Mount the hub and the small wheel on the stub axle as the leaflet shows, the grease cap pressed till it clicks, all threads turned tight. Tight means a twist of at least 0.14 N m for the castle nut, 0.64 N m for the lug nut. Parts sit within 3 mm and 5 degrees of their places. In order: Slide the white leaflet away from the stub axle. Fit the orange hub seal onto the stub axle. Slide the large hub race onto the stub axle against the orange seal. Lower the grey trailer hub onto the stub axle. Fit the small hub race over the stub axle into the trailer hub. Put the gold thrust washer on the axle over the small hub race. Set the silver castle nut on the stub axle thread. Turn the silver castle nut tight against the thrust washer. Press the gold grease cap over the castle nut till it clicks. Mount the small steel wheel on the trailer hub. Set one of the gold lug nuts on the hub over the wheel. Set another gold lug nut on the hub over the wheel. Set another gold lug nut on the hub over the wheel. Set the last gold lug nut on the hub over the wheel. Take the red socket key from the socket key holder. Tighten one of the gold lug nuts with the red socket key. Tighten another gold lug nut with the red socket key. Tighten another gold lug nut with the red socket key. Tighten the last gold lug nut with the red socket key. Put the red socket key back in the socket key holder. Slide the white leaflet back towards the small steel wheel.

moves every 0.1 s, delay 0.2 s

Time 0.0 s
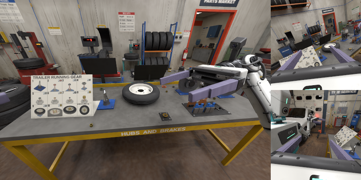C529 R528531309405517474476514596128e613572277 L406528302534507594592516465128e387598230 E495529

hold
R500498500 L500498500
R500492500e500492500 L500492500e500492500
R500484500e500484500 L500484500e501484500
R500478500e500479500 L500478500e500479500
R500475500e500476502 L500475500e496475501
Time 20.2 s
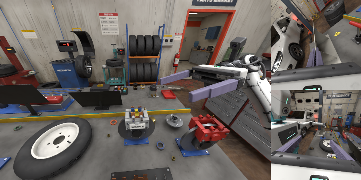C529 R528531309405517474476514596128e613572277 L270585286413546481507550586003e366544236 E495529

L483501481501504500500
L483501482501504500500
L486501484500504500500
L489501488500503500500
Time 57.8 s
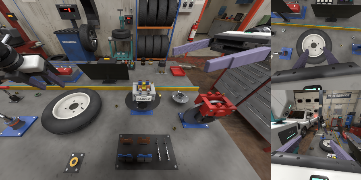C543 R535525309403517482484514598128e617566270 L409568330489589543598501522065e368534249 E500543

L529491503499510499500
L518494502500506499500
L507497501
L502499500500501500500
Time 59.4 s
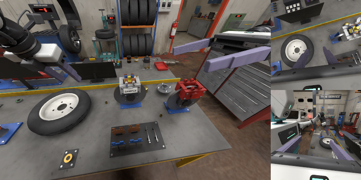C543 R535525309403517482484514598128e617566269 L428562332500591542600500500065e374532262 E500543

L500500500 B447504427
B445504424
B443504422
R500500499 B443504421
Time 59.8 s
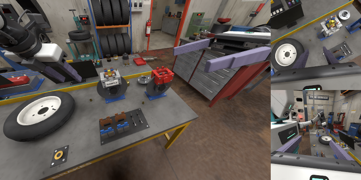C543 R535525309403517482484514598128e617566269 L428562332500591542600500500065e374532263 E500543

B443504422
B445504424
B447504427
B450504430
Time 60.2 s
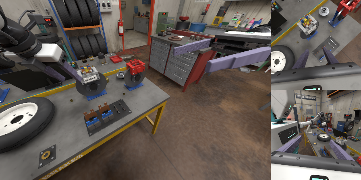C543 R535525308403517482484514598128e617566269 L428562332500591542600500500065e374532263 E500543

B453503435
R499500501 B458502442
R499500501 B463501450
L499501500 B469501458
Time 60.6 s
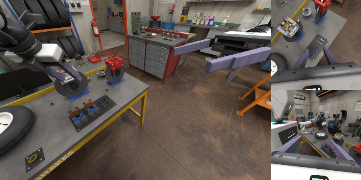C543 R535525308403517482484514598128e616566274 L428562332500591542600500500065e373532262 E500543

B476501466
R498500501 B482501475
L499501501 B489500484
hold
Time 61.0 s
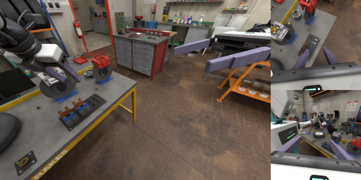C543 R535525309403517482484514598128e617566270 L428562332500591542600500500065e374532263 E500543

L499500501 B504500499
B513500501
B521500501
B530500500
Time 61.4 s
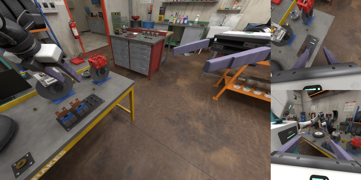C543 R535525309403517482484513598128e617566270 L428562332500591542600500500065e374532263 E500543

B537500500
L500501501 B545500500
B551500500
B556500500
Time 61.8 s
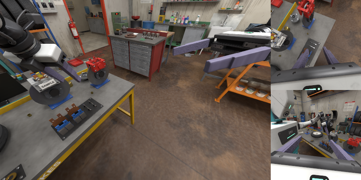C543 R535525309403517482484514598128e617566270 L428562332500591542600500500065e374532262 E500543

B561500501
B564500501
B567500500
B568500500
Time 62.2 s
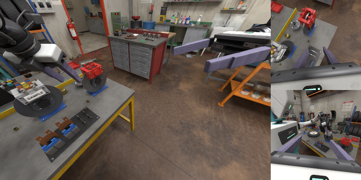C543 R535525309403517482484514598128e617566270 L428562332500591542600500500065e374532262 E500543

B568500501
B567500501
B565500501
B562500500
